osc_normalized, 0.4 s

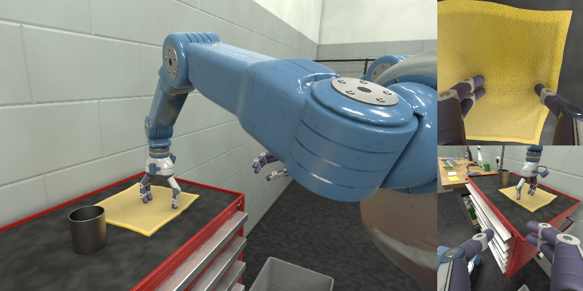R 624 50 98, -12 89 -44, 97 19 12, 54, tips 0 -36 145, 12 35 146, -12 35 146. L 657 379 18, 1 1 -100, -64 -77 -2, 83, tips 0 50 145, 12 -50 147, -12 -50 147. Camera -124 415 389, 93 -26 -24, -27 -96 1

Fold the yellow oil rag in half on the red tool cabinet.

[-0.003, -0.003, -0.004, 0.000, 0.000, 0.000, 0.14, 0.000, 0.000, 0.000, 0.000, 0.000, 0.000, 0.000, 0.000, 0.000, -0.117, -0.239, -0.006, 0.003, -0.002, -0.078, -0.34, 0.000, 0.007, -0.003, 0.000, 0.000, 0.000, 0.000, 0.000, 0.000]
